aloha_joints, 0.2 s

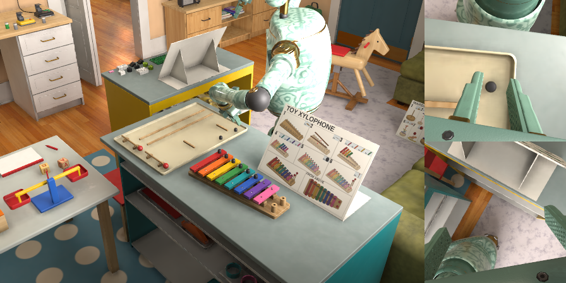R joints 58 127 -18 138 -84 85 -175, 327 -363 382, 41 -2 -91, -2 -100 1, 110. L joints 82 72 -99 128 -105 83 -113, 295 258 62, -37 -33 -87, -66 76 -1, 29. Torso joints 285. Base. Camera 258 2058 1127, 7 -83 -55, -100 -8 0
[1.426, 1.253, -1.724, 2.227, -1.833, 1.457, -1.979, 0.26, 1.004, 2.225, -0.323, 2.400, -1.468, 1.484, -3.048, 1.00, 0.285, 0.000, 0.000, 0.000]

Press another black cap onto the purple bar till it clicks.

[1.414, 1.248, -1.728, 2.216, -1.837, 1.443, -1.979, 0.26, 1.008, 2.226, -0.326, 2.399, -1.468, 1.484, -3.048, 1.00, 0.285, 0.000, 0.000, 0.000]
